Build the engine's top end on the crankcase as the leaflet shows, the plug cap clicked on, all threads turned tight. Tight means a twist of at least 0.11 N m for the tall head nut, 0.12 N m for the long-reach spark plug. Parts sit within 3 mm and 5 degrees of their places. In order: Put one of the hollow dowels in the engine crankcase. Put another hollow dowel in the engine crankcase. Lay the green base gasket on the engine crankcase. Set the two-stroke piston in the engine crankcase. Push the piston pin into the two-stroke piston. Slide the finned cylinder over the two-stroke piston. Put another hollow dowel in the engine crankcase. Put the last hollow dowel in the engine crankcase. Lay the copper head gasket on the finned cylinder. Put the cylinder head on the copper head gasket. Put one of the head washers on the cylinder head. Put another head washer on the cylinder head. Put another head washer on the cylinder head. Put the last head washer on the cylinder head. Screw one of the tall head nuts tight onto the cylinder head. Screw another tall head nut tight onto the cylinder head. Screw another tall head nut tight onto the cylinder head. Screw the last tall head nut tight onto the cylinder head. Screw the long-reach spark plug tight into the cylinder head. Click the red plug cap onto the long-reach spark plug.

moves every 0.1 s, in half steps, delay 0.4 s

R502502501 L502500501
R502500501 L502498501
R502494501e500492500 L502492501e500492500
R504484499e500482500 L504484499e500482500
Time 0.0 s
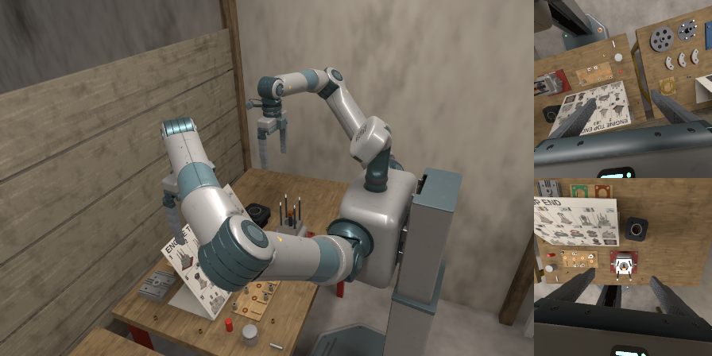C530 R497647535500600500552500585128e555596594 L444642433500600500448500415128e479599360

R504472499e500470500 L504472499e500470500
R504462499e499460502 L504462499e500460500
R502450501e500452500 L502452501e500450500
R502442501e500444500 L502442501e499444502
R502432501e501440498 L502432501e501438504
R504432499e501438498 L504430499e501436504
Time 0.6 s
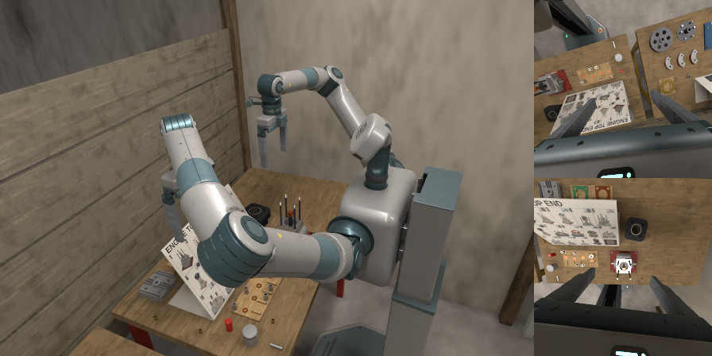C530 R497645535500600500552500585128e555594594 L444639433501600500448500415128e480597360

R504436499e501440498 L504436499e501438502
R502440499e500442500 L504440499e499440502
R502442501e498442499 L502442501e499442502
R502442501e500442500 L502442501e499440502
R502444501e499442502 L502444501e500442500
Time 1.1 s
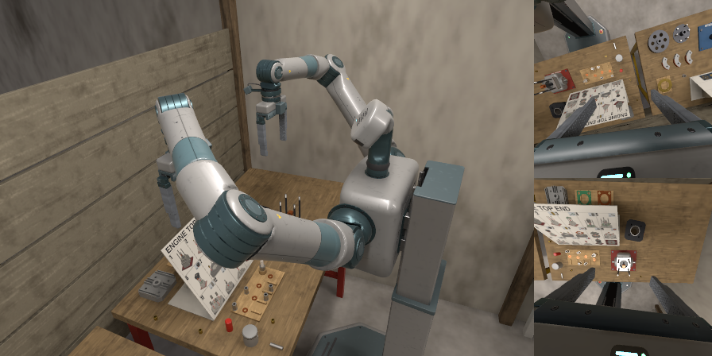C530 R497633535500600500552500585128e555584594 L444627433501600500448501415128e480587361

R504442499e500442500 L502442499e500440500
R504444499e499442502 L502444499e500442500
R502442499e500442500 L502440499e500442500
R502444501e500442500 L504442501e500442500
R502444501e500442500 L504444501e500442500
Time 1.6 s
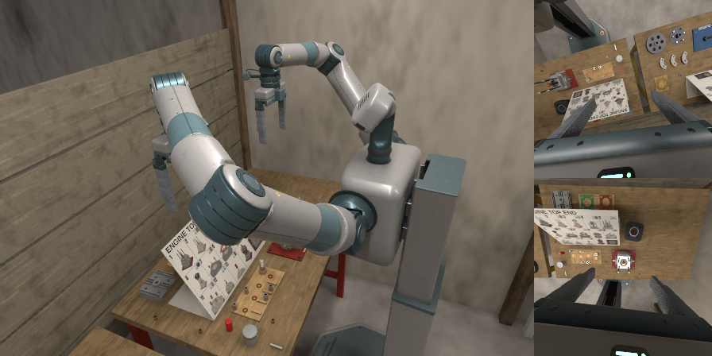C530 R497621535500600500552500585128e555572594 L444616433501600500448500415128e480575361

R504446501e499444502 L504446501e498442499
R504442499e499442502 L502442499e500442500
R504444499e499442502 L502442499e498442499
R502440499e500440500 L502440499e500440500
R502440499e500440500 L504440499e499440502
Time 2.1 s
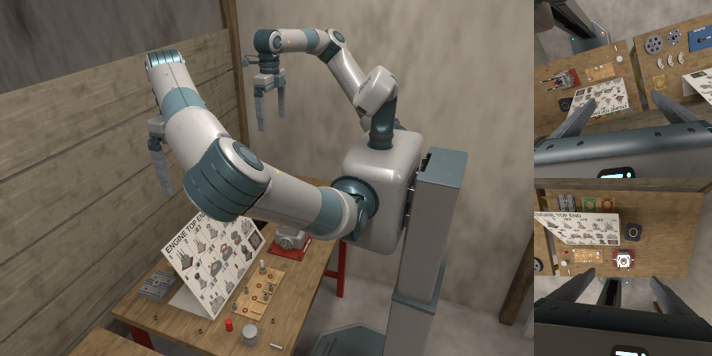C530 R497610535500600500552500585128e555561594 L444604433501600500448500415128e480564361

R502442501e500442500 L504442501e500440500
R502444501e500442500 L504442501e499442502
R504444501e500444500 L504444501e499442502
R504444501e500444500 L502444501e500444500
R504444499e499444502 L502446499e500444500
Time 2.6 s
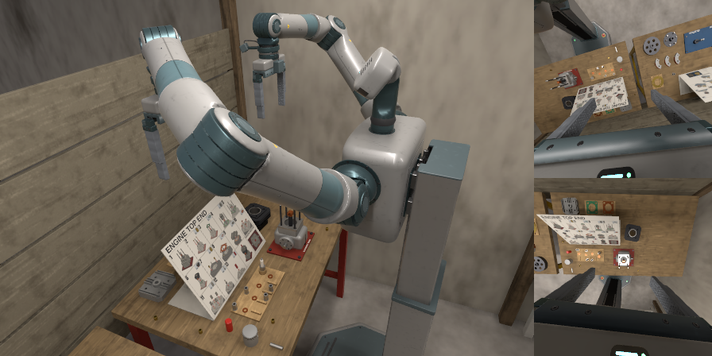C530 R497599535500600500552500585128e555550594 L444593433501600500448500415128e480553361

R502444499e499444502 L502444499e500442500
R502444499e498444501 L504444499e498442499
R502442499e500442500 L504442499e500440500
R504442501e500442500 L504442501e499442502
R504444501e500442500 L504444501e499442502
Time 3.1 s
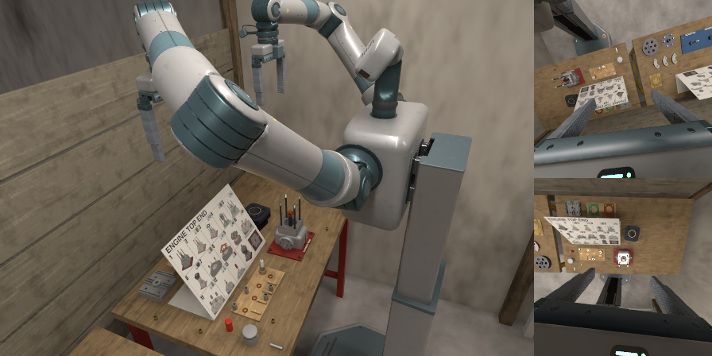C530 R497588535500600500552500585128e555539594 L444582433501600500448500415128e480542361

R504450501e499444502 L504448501e498444499
R504458499e499446504 L504456499e497448497
R504468499e499458504 L502466499e497460497
R502480499e499474502 L502478499e497474497
hold
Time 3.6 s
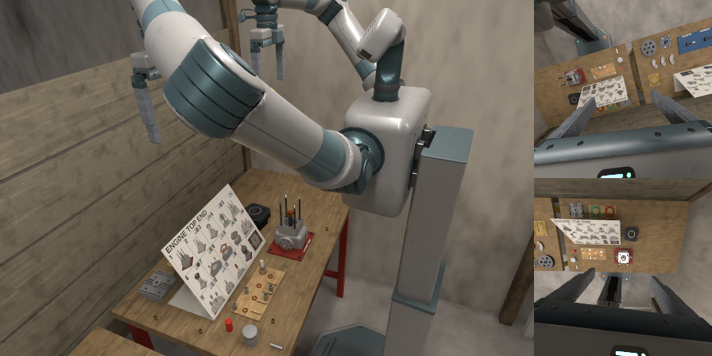C530 R497576535500600500552500585128e555528594 L444571433501600500448500415128e480531361

hold
R504498501
hold
hold
hold
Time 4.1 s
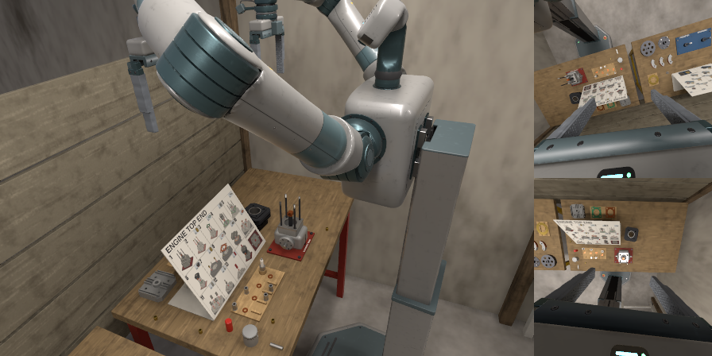C530 R497571535500600500552500585128e555520594 L444566433500600500448500415128e479523360

L502502499500498500500
L500504492500496500500
L498506485499492502500
L494508477501488502500e511508482
L492510469501484502500e515510477
L490514462501480502500e516512471
L488518453501476502500e517518468
L486524446501472502500e519522462
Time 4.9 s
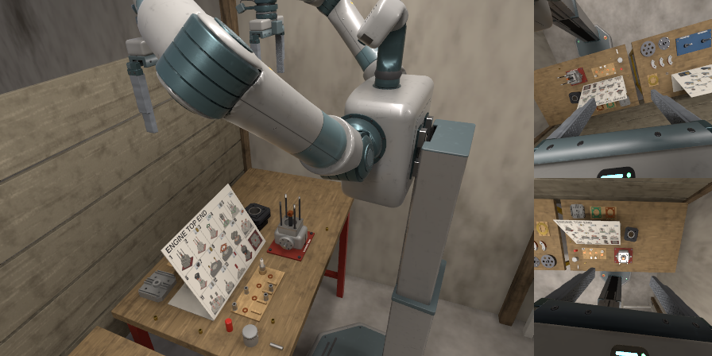C530 R497571535500600500552500585128e555520594 L444566432500600500449500414128e480524359

L485530442504468501500e522530458
L485534435504464501500e523534455
L484540433504462501500e524540453
L485546429504460501500e522544450
L485554429504458499500e522550450
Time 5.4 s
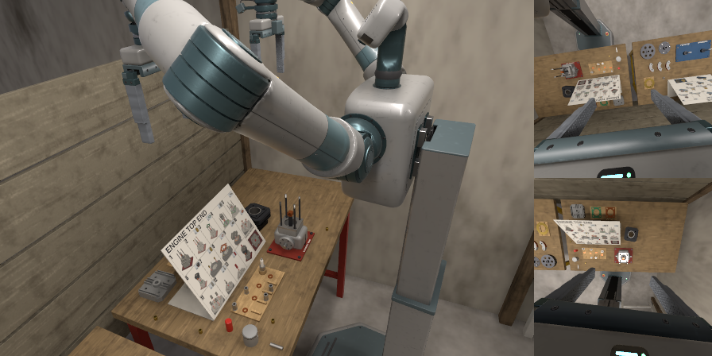C530 R497571535500600500552500585128e555520594 L441568426499600501460501409128e483527354

L487560430504458499500e520556450
L486568432505456497500e518562451
L487574436505456495500e516566452
L490582441505456495500e513570456
L492590448506458493500e507574460
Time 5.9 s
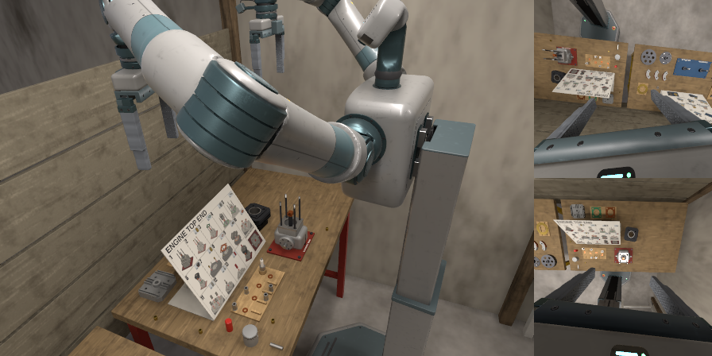C530 R497571535500600500552500585128e555520594 L437576412498600504486504401128e487535344

L493594459504460493500e505578462
L493598467504462493500e497584468
L493602479505462491500e491584474
L494604490503464490500e487582480
L496604501503466490500e481584486
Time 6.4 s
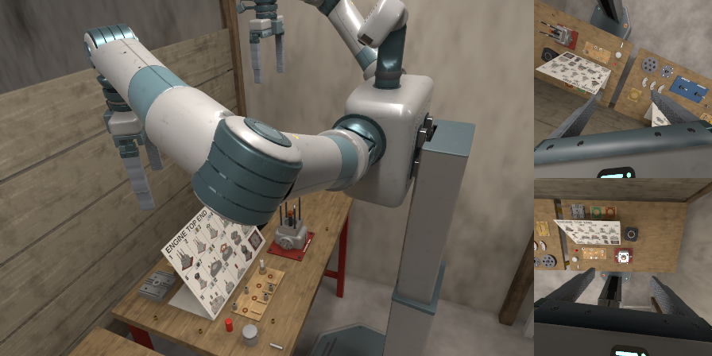C530 R497571535500600500552500585128e555520594 L435589401499600507512507401128e491548335

L497604512500470492500e476586491
L498600522500472492500e469584498
L497596532500474492500e463578506
L497592541500478494500e459574511
L499588548498480493500e456568517
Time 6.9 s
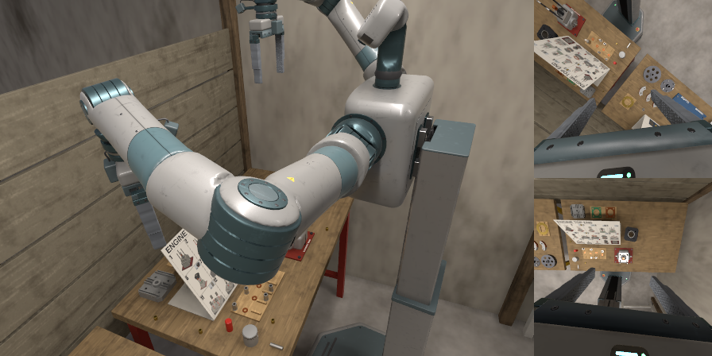C530 R497571535500600500552500585128e555520594 L433610395503599511540509409128e489564330

L499580554497482495500e452560522
L501574556497484497500e449552527
L500566558494486498500
L500560560494488498500
Re498500499 L500554558494490500500e450532536
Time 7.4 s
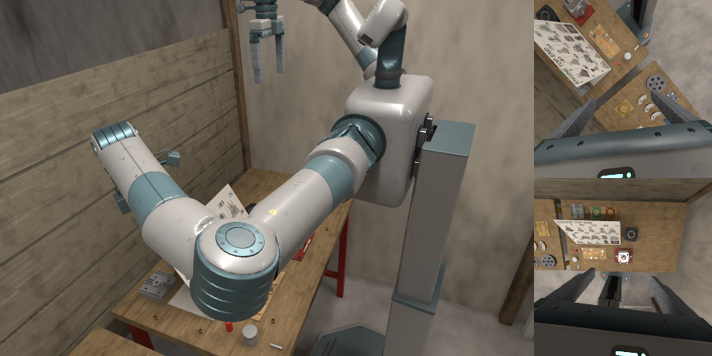C530 R497571535500600500552500585128e555520594 L431629401506599512555507417128e483579330

L500548558493490502500e453524534
L501542556493492504500e453516534
L501538554493492504500e452514536
L501530548493494504500e457508534
L500526544495494505500e462504533
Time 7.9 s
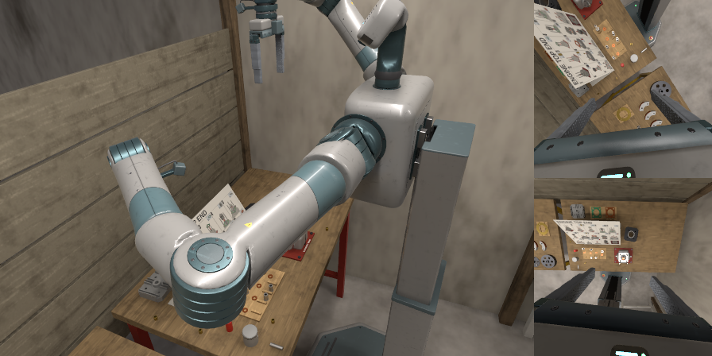C530 R497571535500600500552500585128e555520594 L431642412508599510563503423128e473589336

L499520539494494507500e464498531
L501518534494496507500e470496527
L500514529494496507500e475498524
L502512523e477496523
L501508519496498505500e480494519
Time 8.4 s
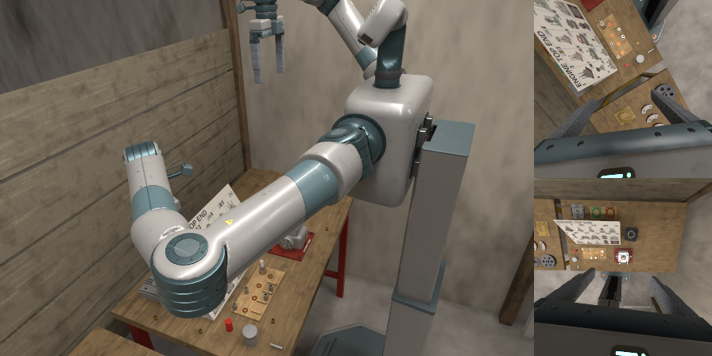C530 R497571535500600500552500585128e555520594 L430649421505600505567500426128e465591343

L502506515497498503500e485494517
L501504511497498503500e488498513
L502504509e488498511
hold
hold
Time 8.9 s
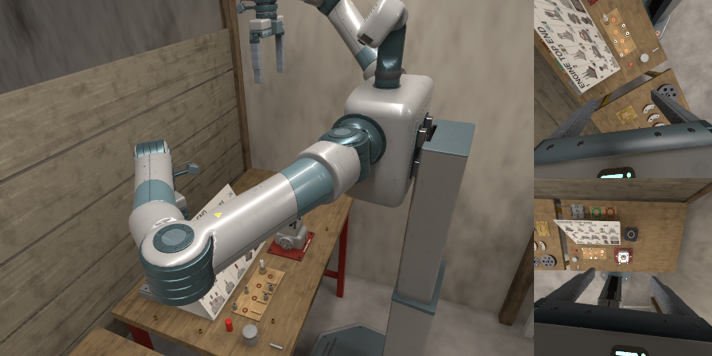C530 R497571535500600500552500585128e555520594 L430652427501600501569500427128e460590347

hold
hold
hold
hold
L506500500
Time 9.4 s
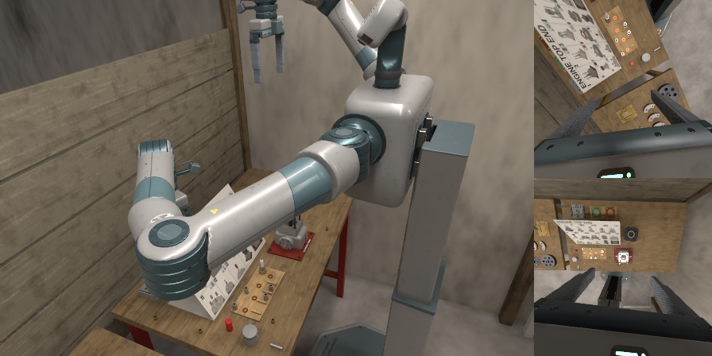C530 R497571535500600500552500585128e555520594 L429652429500600500569500428128e458590349

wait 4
L504490501500498500500
L504488501500494500500
L504524501500486500500
L504572499500480500460
L502618499500472500460
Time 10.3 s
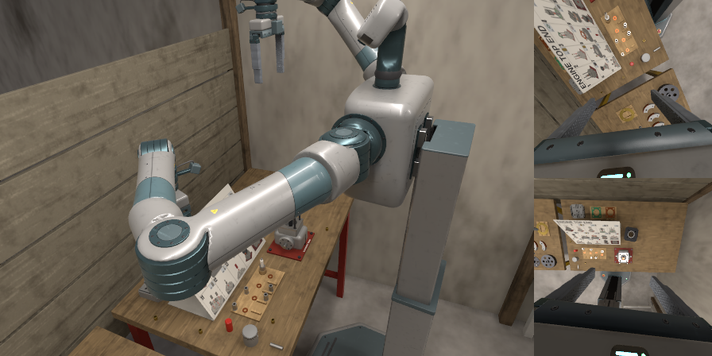C530 R497571535500600500552500585128e555520594 L430652429500600500569500428128e458590349

L502640499499470502460
L502650501499472502460
L504652499499476502460
L502652499500484500469e486536519
L502652499
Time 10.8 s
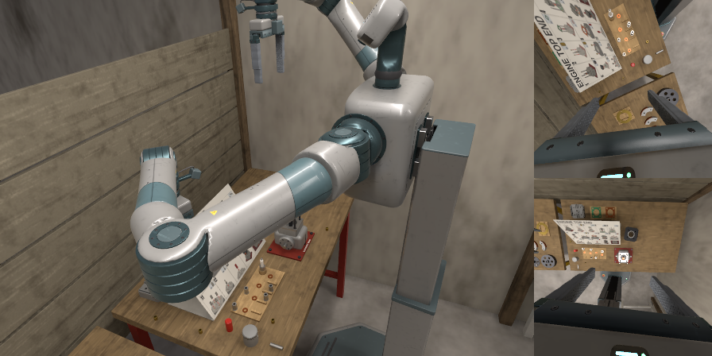C530 R497571535500600500552500585128e555520594 L430659429500600500576500435099e458592349

L502654501
L504654499
L504654499
L504652499
L502648499
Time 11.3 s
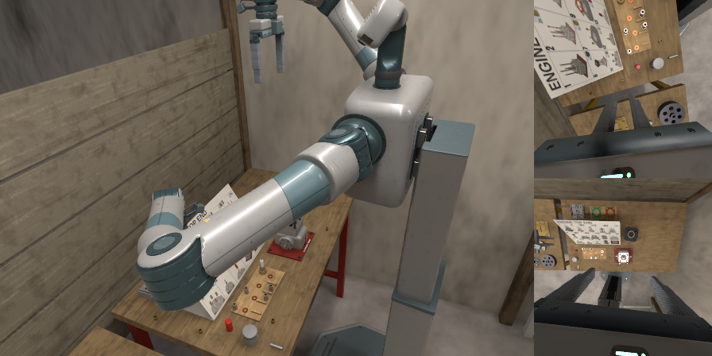C530 R497571535500600500552500585128e555520594 L430688429501600499585499447028e456599352

L502640501
L502618499501500502500e488548536
L504590499
L502554501
hold
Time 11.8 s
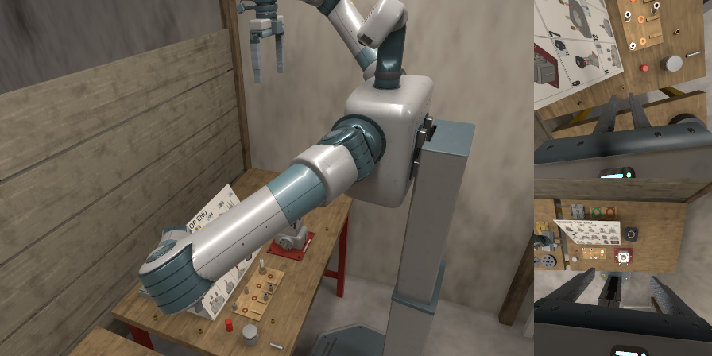C530 R497571535500600500552500585128e555520594 L430718429501600499585499447028e453610358

hold
hold
L502502499
hold
L502504499
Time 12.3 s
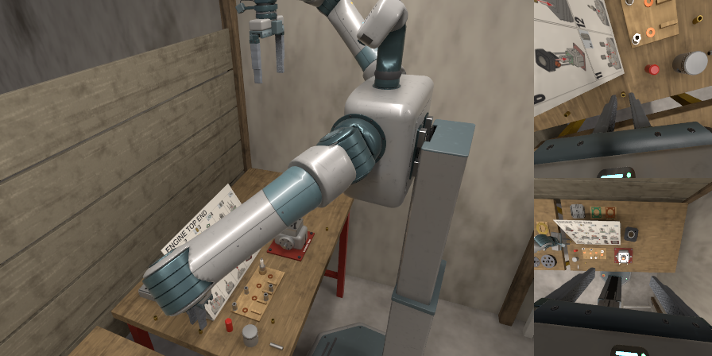C530 R497571535500600500552500585128e555520594 L430735429500600500585500447028e451617364

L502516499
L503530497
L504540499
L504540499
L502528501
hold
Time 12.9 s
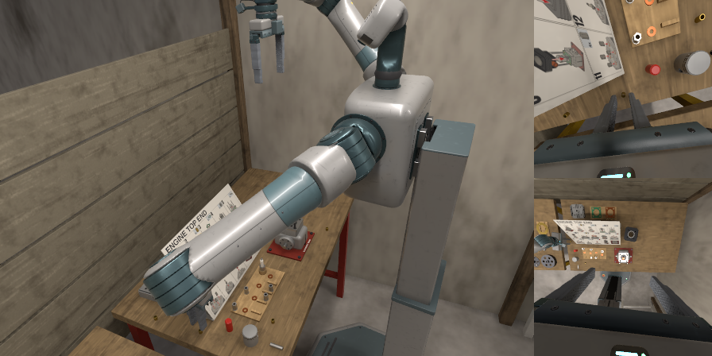C530 R497571535500600500552500585128e555520594 L430736428500600500585500447028e451617364

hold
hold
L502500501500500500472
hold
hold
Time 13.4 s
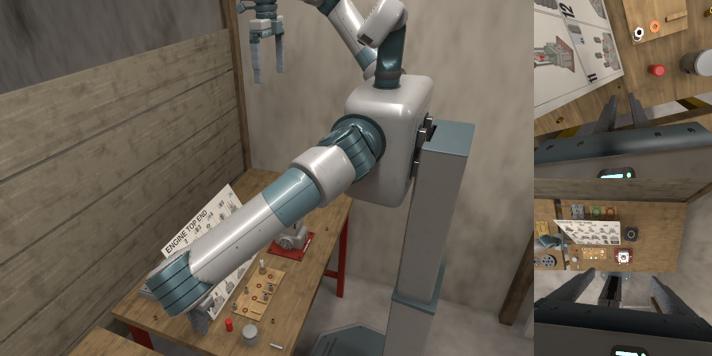C530 R497571535500600500552500585128e555520594 L430742428500600500585500447028e451621366

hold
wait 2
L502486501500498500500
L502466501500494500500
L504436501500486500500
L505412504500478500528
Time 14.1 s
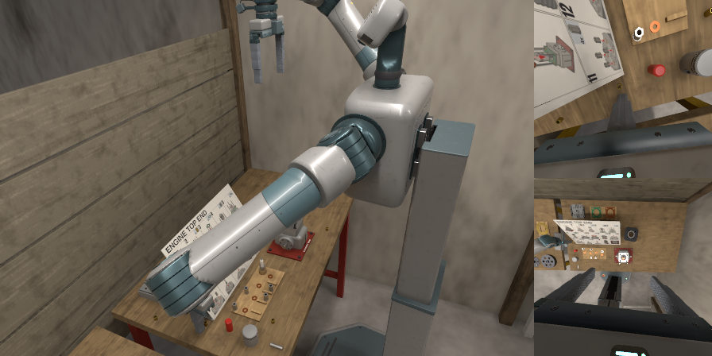C530 R497571535500600500552500585128e555520594 L430742428500600500585500447000e451621366

L507392510500472500500
L512390518500468500500
L518430530500466500500
L522482539500466500500
L519540535500468500500
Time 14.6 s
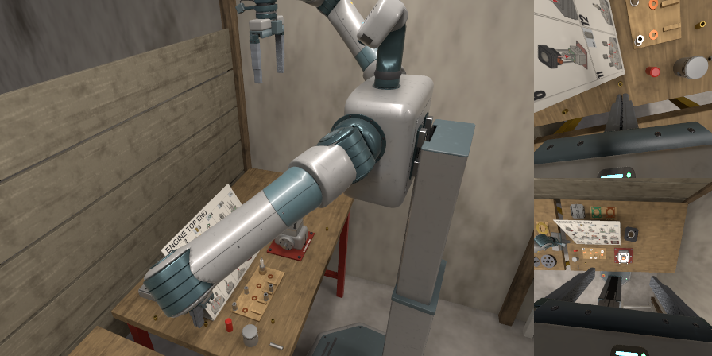C530 R497571535500600500552500585128e555520594 L430734428500600500588500452002e452617363

L512574522500470500500e487540538
L507580510500476500500
L505566504500484500500
L504542501
hold
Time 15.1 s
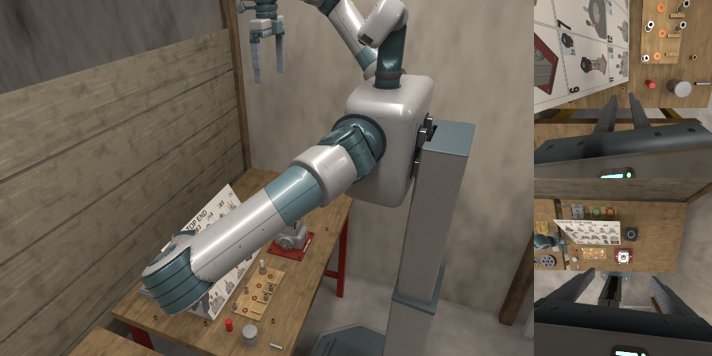C530 R497571535500600500552500585128e555520594 L433725434500600500597500474028e451615362

hold
hold
hold
hold
L502516501
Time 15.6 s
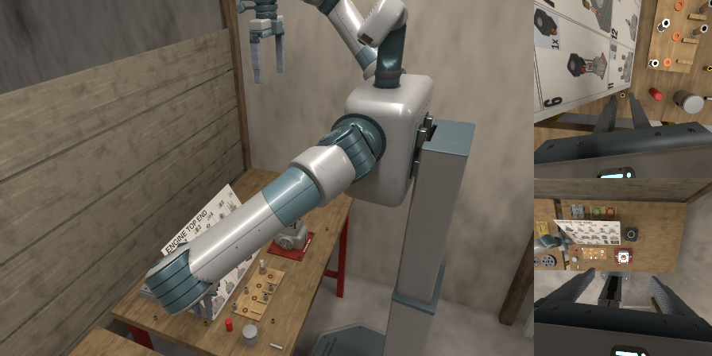C530 R497571535500600500552500585128e555520594 L433735435500600500599500483028e450620367

L502532501
L502542501
L501540502
L502528501
hold
hold
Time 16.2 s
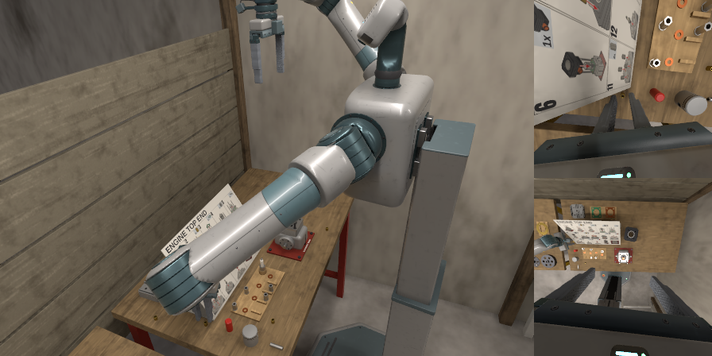C530 R497571535500600500552500585128e555520594 L433738435500600500599500483028e450621367

hold
hold
L500502500502498501472
hold
hold
L502500499500500500500
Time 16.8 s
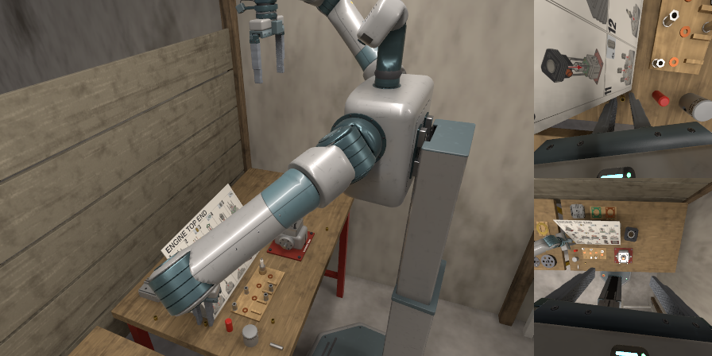C530 R497571535500600500552500585128e555520594 L433742435500600500599500483028e450624369

hold
hold
L502500501
hold
hold
hold
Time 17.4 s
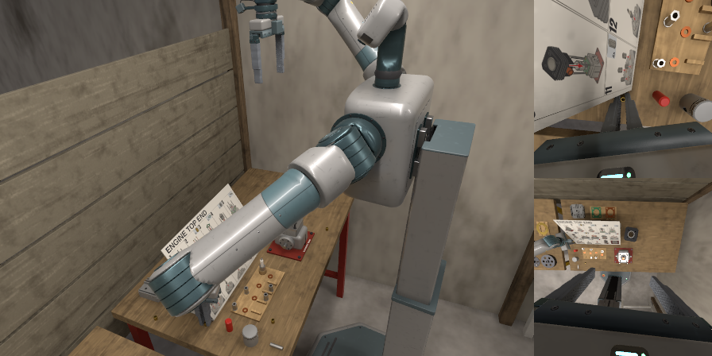C530 R497571535500600500552500585128e555520594 L433742435500600500599500484011e450624369

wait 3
L502480501
L501458502
L505422505
L510396509
L522376519
L534370533e494450484
L550376550e487462503
L565388564e478470521
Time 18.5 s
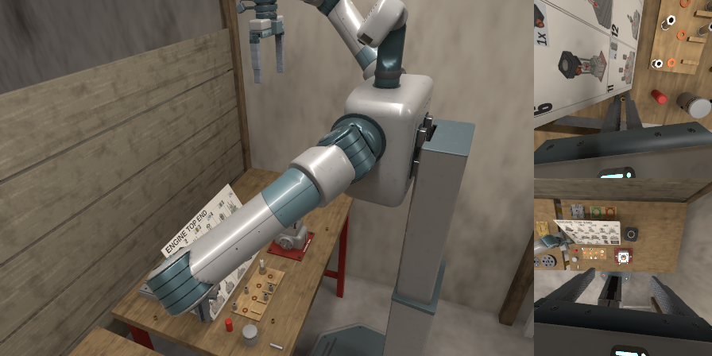C530 R497571535500600500552500585128e555520594 L433737435500600500599500484011e451622367

L579408581
L589426590
L597442598
L600454603
L604460604
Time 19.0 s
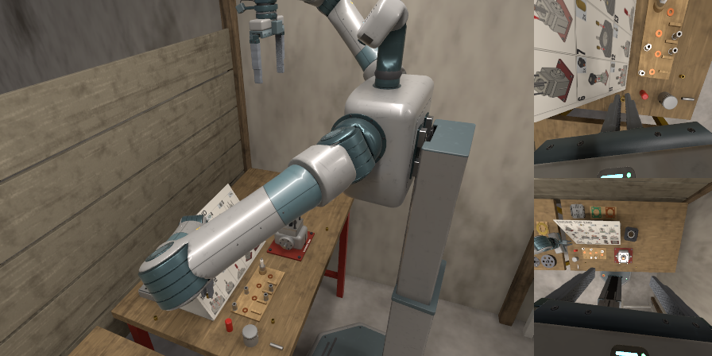C530 R497571535500600500552500585128e555520594 L439713442500600501599500484011e449613364

L603464606e460534628
L603466606e463534639
L603466606500500500500e468532651
L605466607e474530659
L603466606
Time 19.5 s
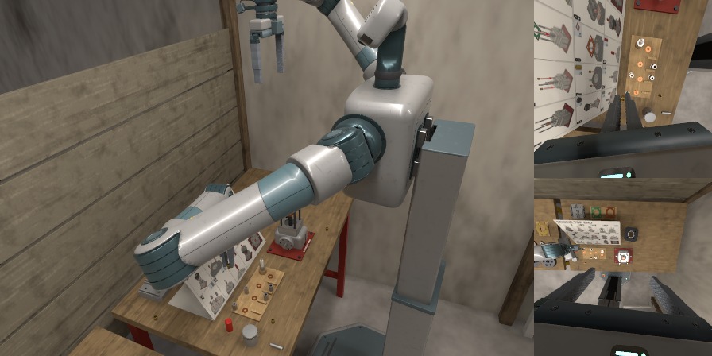C530 R497571535500600500552500585128e555520594 L457701461500600500599500484011e442616379

L605466607
L606466605
L605466607
L603466606
L603466606
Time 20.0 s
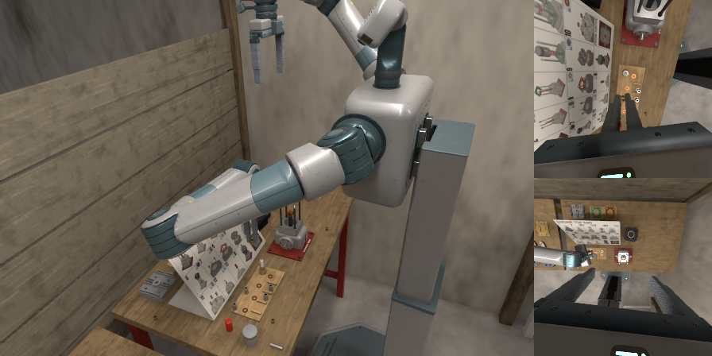C530 R497571535500600500552500585128e555520594 L476695482500600500599500484011e435623408

L604466604e543502670
L600466601e543476664
L594470595e541458651
L575486573e536466614
L552502550
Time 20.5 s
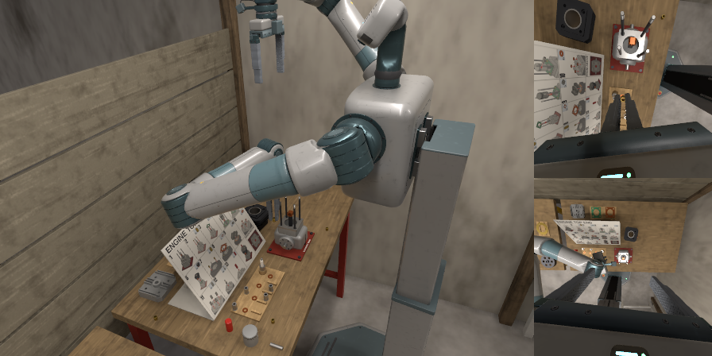C530 R497571535500600500552500585128e555520594 L495688503500600500599500484011e438627441

L528510527
L514510510
hold
hold
hold
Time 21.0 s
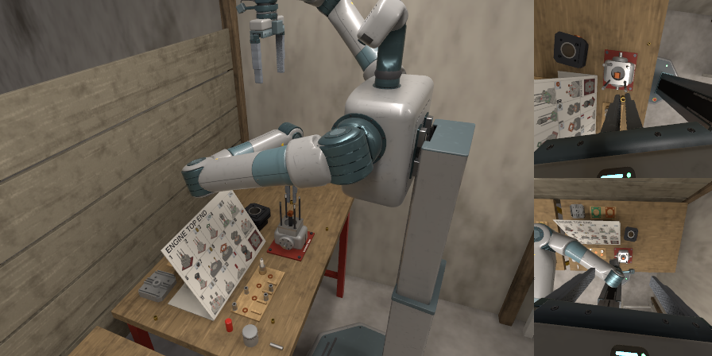C530 R497571535500600500552500585128e555520594 L511683520500600499599500484011e445623468

hold
hold
hold
L501500496
hold
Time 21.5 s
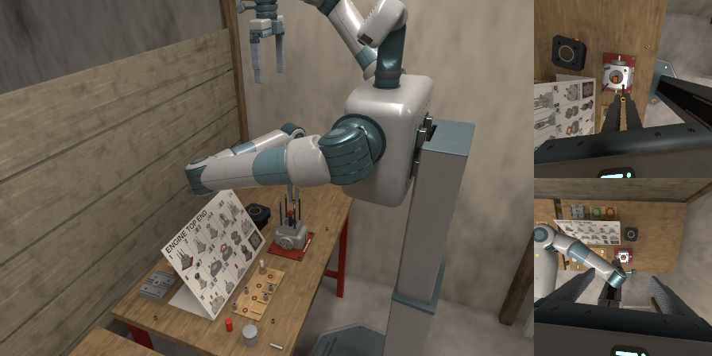C530 R497571535500600500552500585128e555520594 L513684521500600500599500484011e446623470

hold
L501502498
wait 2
L502506499
L504510501
L504518501
L502526501
L502530499
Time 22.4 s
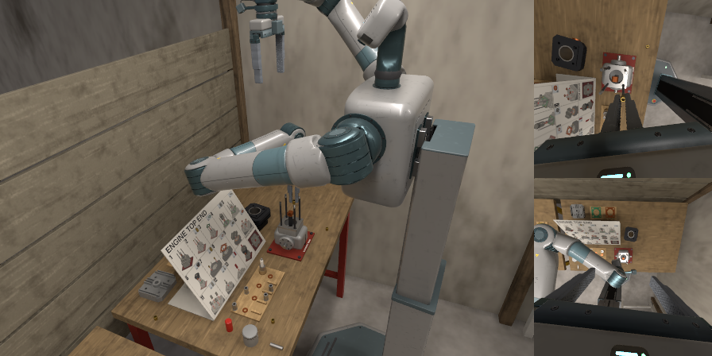C530 R497571535500600500552500585128e555520594 L513684521500600500599500484011e446623470

L501534498
L501540498
L501548498
L501570498
L501592498
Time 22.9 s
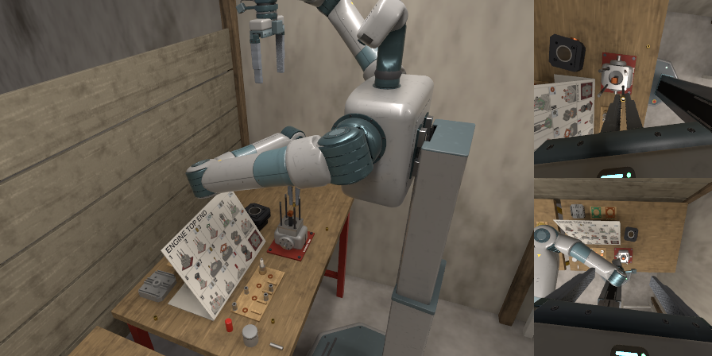C530 R497571535500600500552500585128e555520594 L513688521500600500599500484011e447625469

L501606498
L501606498
L501588498
L501566498
L501540498
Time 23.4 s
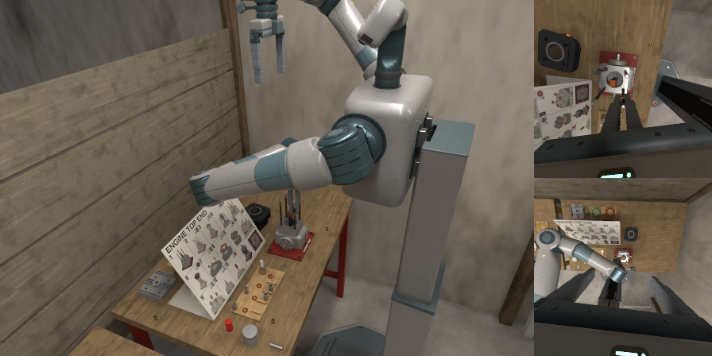C530 R497571535500600500552500585128e555520594 L513700521500600500599500484011e448632467

L501522498500500500510
L501510498499500502506
hold
hold
L501504498
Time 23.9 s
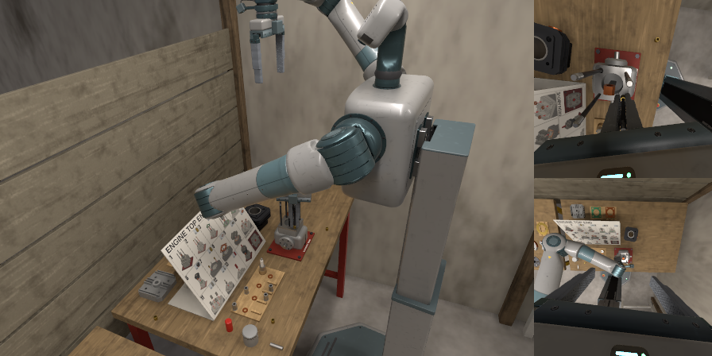C530 R497571535500600500552500585128e555520594 L513714521500600500599500484011e451640464

hold
L502498499
L502492499
L502486499
L502486499
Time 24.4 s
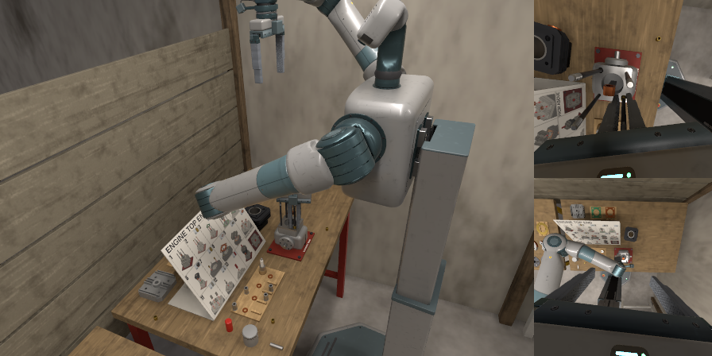C530 R497571535500600500552500585128e555520594 L513715521500600500599500484017e452641464

hold
hold
hold
L501500498500500500492
hold
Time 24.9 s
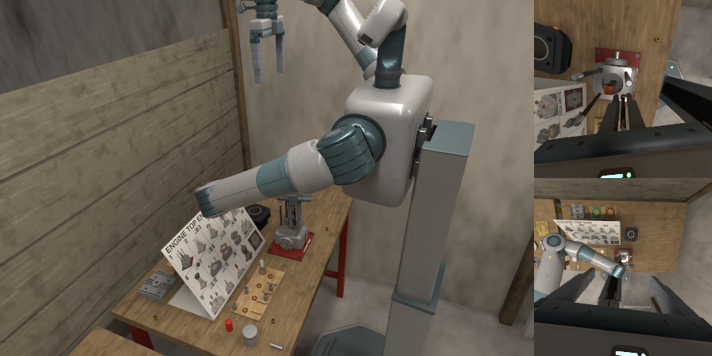C530 R497571535500600500552500585128e555520594 L513713521500600500599500484017e451640464

hold
hold
hold
hold
L501502498
